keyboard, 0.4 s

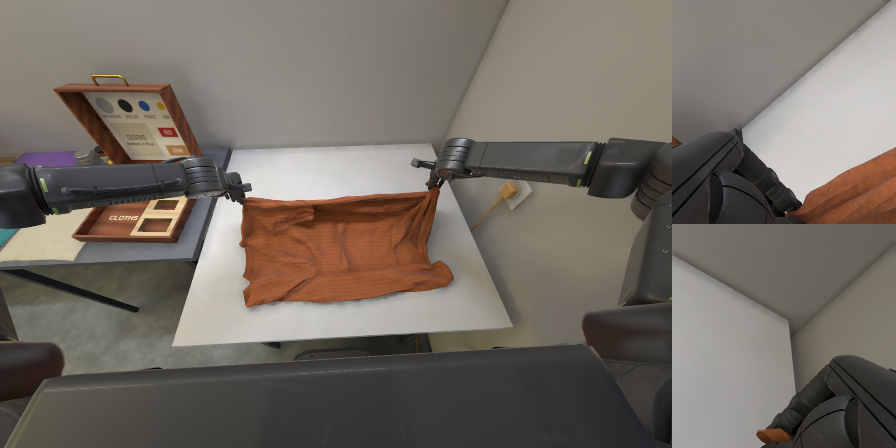R 287 495 474, 0 100 0, 41 -1 91, 0, tips 13 28 105, 17 41 105, 3 40 106, -10 38 102, -24 75 92. L -271 496 419, 0 100 0, 15 0 -99, 0, tips 12 -29 105, 17 -42 105, 3 -37 105, -11 -38 102, -23 -40 92. Base. Head -3 56. Camera 1432, 0 83 55, 100 0 0

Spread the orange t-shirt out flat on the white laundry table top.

R> d1 r26 s28 i1 q7 L> r25 s22 i1 e1
